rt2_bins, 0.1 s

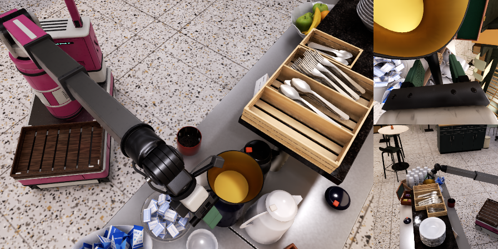R 942 756 263, 42 48 -77, 61 48 63, 55. Camera 1108 695 950, -53 5 -85, 10 99 0

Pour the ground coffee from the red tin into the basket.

0 124 124 135 128 129 127 105
